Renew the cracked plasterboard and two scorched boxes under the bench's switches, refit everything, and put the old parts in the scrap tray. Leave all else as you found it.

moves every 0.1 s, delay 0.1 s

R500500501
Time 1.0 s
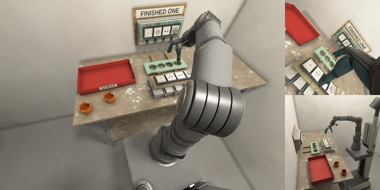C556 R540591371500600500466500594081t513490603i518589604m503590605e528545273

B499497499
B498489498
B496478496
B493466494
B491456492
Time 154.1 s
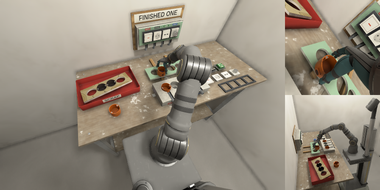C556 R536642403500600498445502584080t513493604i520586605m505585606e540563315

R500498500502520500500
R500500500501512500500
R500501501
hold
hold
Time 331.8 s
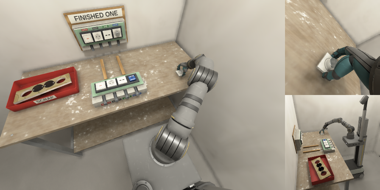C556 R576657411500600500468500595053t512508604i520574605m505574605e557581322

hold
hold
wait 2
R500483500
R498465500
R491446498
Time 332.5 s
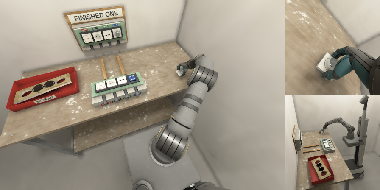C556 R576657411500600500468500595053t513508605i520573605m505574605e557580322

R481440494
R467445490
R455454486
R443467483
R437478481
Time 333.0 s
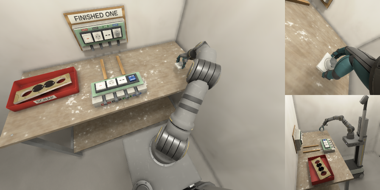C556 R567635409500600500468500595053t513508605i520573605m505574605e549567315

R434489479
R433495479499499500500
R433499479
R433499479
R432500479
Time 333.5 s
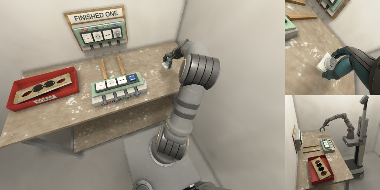C556 R540629400500600500467500594053t513508605i520573605m505574605e537555304

R433500479
R432500479
R433500480500499500500
R433499480t502539488
R434499480
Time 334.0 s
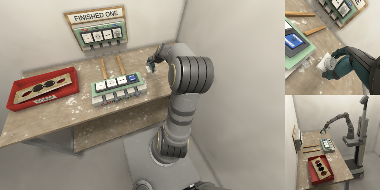C556 R512629391500600500467500594053t513508605i520573605m505574605e528550296

R435499480
R440501481
R454506486
R471511491
R486510496
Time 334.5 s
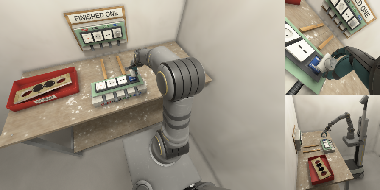C556 R486629383501600500466500594053t512509605i520574605m505574605e521549293

hold
hold
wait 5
R501500501
hold
R502500501
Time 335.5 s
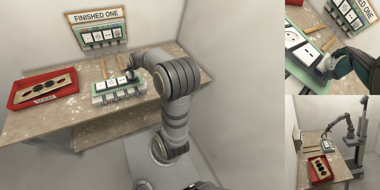C556 R482632382500600500466500594053t512509605i520574605m505574605e519549293

hold
hold
hold
R500503500501500500500
R500506500501501500500
R501509500
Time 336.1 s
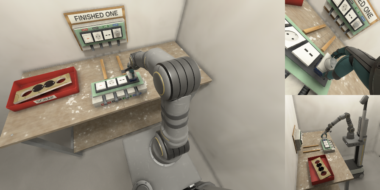C556 R482633382500600500466500594053t512509605i520574605m505574605e519549293

R501509500
R501508500
R501506500
R500504500
R500503501t504539488i498478497
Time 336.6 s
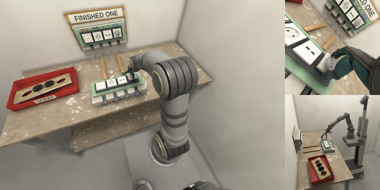C556 R482636382500600501467499594053t512509605i520574605m505574605e518550294

R500503501
R501504501
R501504500500500497500
R501504499499500495500
R500503499499500494500
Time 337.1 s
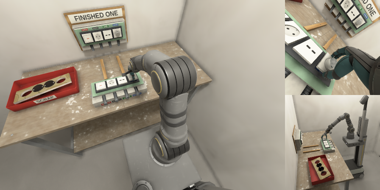C556 R483638382502600501467500594053t513509605i519574605m505574605e518550295

R501503500499500495500
hold
R501504500
R500504500499500501500
R499504500498500503500
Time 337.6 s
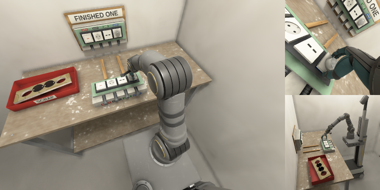C556 R483638382507600500467502594053t513509605i519574605m505574605e516551295

R499504502498500505500
R500505503498500505500
R501505503500500504500
R502506502
R501506500501500501500i499480498m500481496
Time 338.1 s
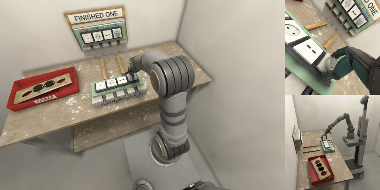C556 R482638383501600500467500594052t513507604i519572605m505572605e517551297

R500506498
R500506498500500500500
R501507499
hold
hold
hold
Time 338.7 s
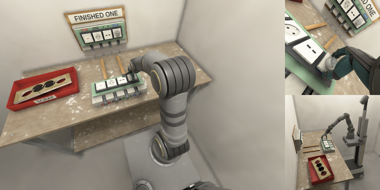C556 R482639382500600502467498594053t513508604i519573605m505573605e518551296

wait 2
R500498500
R500489500
R500482500
R500478500
R501484500
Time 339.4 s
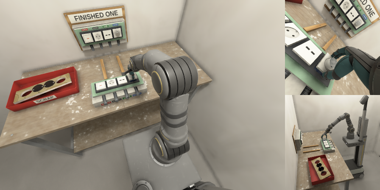C556 R482635382500600501467499594053t513508604i519573605m505573605e518550295

R501492500
hold
hold
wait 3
R500503501500500501500
R500507501
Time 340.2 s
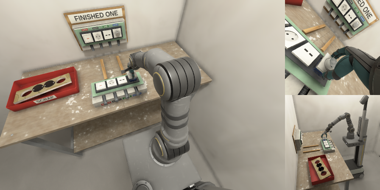C556 R482632382500600501467499594053t513508604i519573605m505573605e519549293

R500510501
R500510501
R500508500
R500506500
R500504500
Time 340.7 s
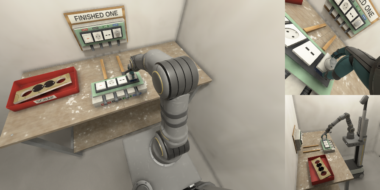C556 R482635382500600501467499594053t513508604i519573605m505573605e519550294

R500503501
R500503501
R500504500
R501504500499500498500
R501504500499500495500
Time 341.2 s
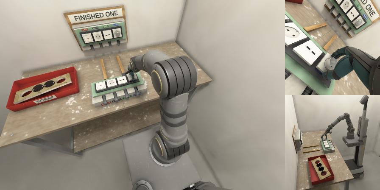C556 R482637382500600501467499594053t513508604i519573605m505573605e518550295

R501503500499500494500t502539488
R501503500499500495500
R501503500
R501504500
R500504500499500501500
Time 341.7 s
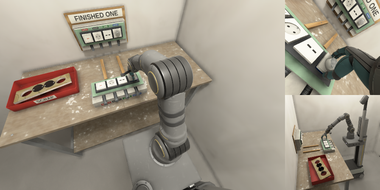C556 R482638382506600500467502594053t512508604i519573605m505573605e516551296

R498504500498500503500
R499504502498500504500
R499505503498500504500
R501505503500500503500
R502505502501500502500
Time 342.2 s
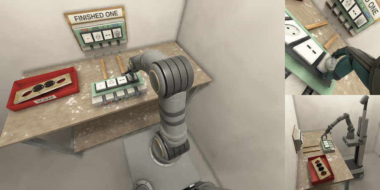C556 R482638383502600499467502594053t511508604i519573605m505573605e517551297

R502502500502500502500
R500503499
R500503499
R501503499500500500500
Rt506540488
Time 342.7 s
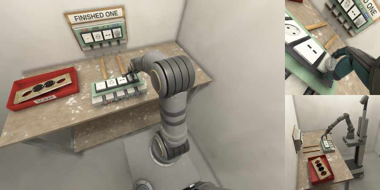C556 R482639382499600501467499594053t510507604i520572605m505573605e518551297

hold
hold
hold
hold
R501499501497500499500
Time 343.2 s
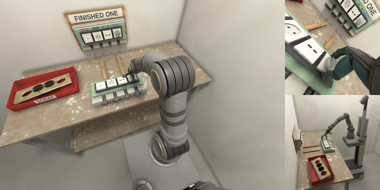C556 R482640382499600501467499594053t512508604i520572605m505573605e518551296

R501496500496500498500
R501494500496500497500
R501495499498500496500
R501497499500500495500
R501499499502500496500
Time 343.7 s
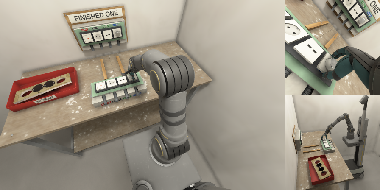C556 R482639382503600497467503594053t512508604i520573605m505574606e518551296

R501500499502500497500
hold
R500500499500500501500
R499500500499501503500
R499500502499501505500
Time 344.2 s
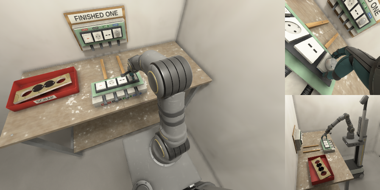C556 R482639382506600499466503594053t512508604i520573605m505574606e516551296

R500501503500501505500
R501501503501500504500
R502502502
R501502500502500501500
R500502499502500501500
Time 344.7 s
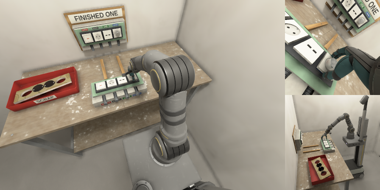C556 R482639383500600499467501594053t512508604i520573605m505573606e518551297

hold
R500502500
hold
hold
R500501500t506539489
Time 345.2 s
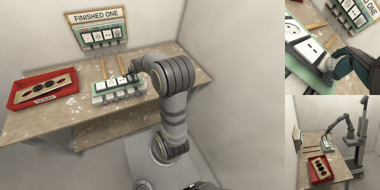C556 R482640382499600501467499594053t512508604i520573605m505573605e518551297

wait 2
R502500501498500503500
R504499501498500505500
R504500502498500503500
R502501501500501499500
R500502500501501497500
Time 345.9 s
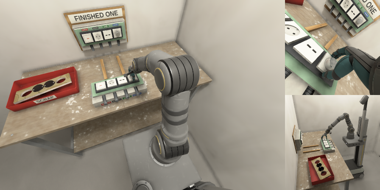C556 R483640382496600499466499594053t513508604i520573605m506573605e520551297

R498502499502501497500
R497501499501500498500
R497500499
R498498499
R498496500500500499500
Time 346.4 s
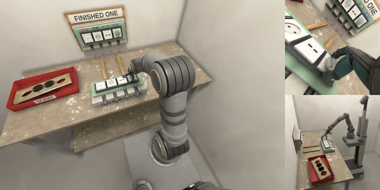C556 R482640382499600501466499594053t513508604i519573605m505573605e518551297

R499495500499500497500
R500494500498500494500
R501495500499500494500
R502497500499501495500
R502499500
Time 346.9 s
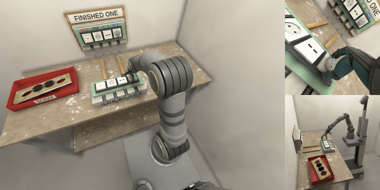C556 R482639382505600499466502594053t513508604i520573605m505574605e517551296

hold
R500500499500500502500
R499500500499500504500
R499501501499500505500
R500501503499501505500
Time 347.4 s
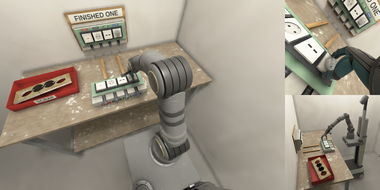C556 R482639382504600499466502594053t513508604i520573605m505573605e516551296

R501501503
R502501502502500502500
R501501500502500501500t503540488
R500502499502500501500
hold
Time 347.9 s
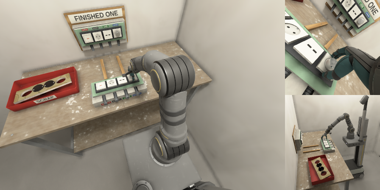C556 R482640382500600500466500594053t513508604i520573606m505573605e518551297

hold
R501501500
hold
hold
hold
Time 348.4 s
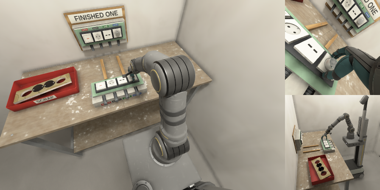C556 R482640382499600500467499594053t512508604i520573606m505573605e518551297

hold
Rt502521497i499490500m500490499
Rt500499500i500499500m500499500
Ri500501500m500501500
Rt500499500i500501500m500501500
Rt500499500i500502500m500502500
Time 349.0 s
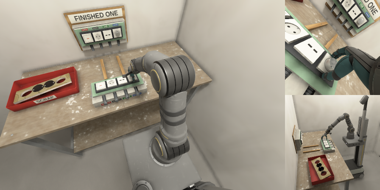C556 R482640382499600500467499594057t512505604i520574606m505575606e518551297

Rt500498500i500502500m500502500
Rt501491500i500508500m500508500
Rt501494500i500507500m500506500
Rt500497500i500503500m500503500
Rt500501500i500498500m500498500
Ri500496500m500496500
hold
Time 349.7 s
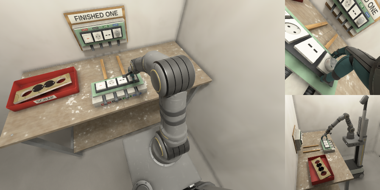C556 R482640382500600500467499594071t513499604i520582606m505582606e518551297

Rt500501500
hold
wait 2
R500494501
R500484501
R500477501500499500500
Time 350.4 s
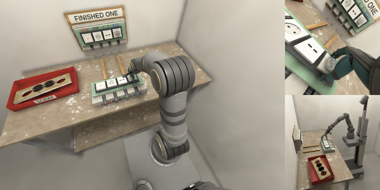C556 R482640382500600500467500594066t513500604i520578606m505578606e518551297

R500476501
R500482501
hold
hold
R501499500
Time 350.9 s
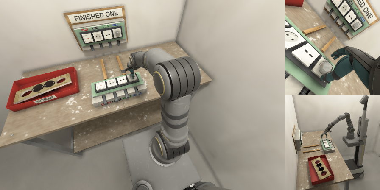C556 R482632382500600500466499594066t513500604i520578606m505578606e519549294

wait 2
R500499500t500507501i500496500m500495500
R500498501t500512501i500490500m500489500
Rt500512500i500489500m500488500
Rt500509500i500490500m500488500
R501500500t500508500i500489500m500487500
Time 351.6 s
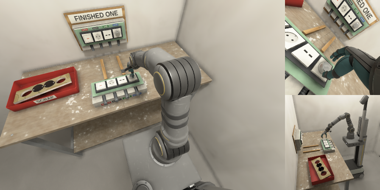C556 R482631382500600500466499594044t513511605i520568606m505567606e519549293

Rt500509500i500488500m500487500
Rt500510500i500487500
Rt500511499i500493499m500494499
Rt500505499i500495499
Rt500504500
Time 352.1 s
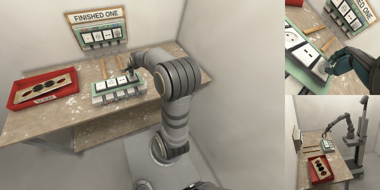C556 R482631382500600500466500594015t513524605i520553605m505552605e519549293

R500501501t500502499m500498499
Rt501514495i499494498m500493497
Rt500502499i500501500m500499500
Rt501512496i499495498m499495498
R501501500t502520491i499490496m499491496
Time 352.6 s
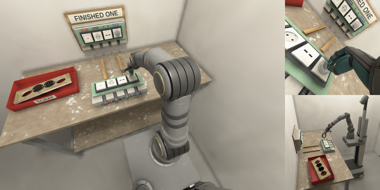C556 R482632382500600500466499594004t513532602i519549604m505548604e519549293

R501502500t504527485i498486494m499487493
R501503500t499492504i501504502m501504503
Rt499485506m501509504
R500502500i501504502m501509504
R500502501i500502501
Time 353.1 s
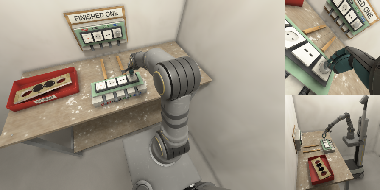C556 R482633382500600500466500594000t514537602i520549605m505546604e519550294

hold
hold
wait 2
R500502500
R500504500
R501507500
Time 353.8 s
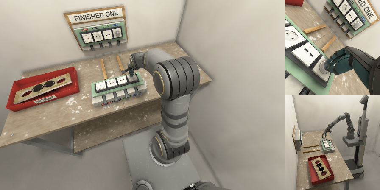C556 R482633382500600500466500594010t513528605i520551606m505550605e519550294

R501510500
R501512500499500499500
R501514500
R501515500
hold
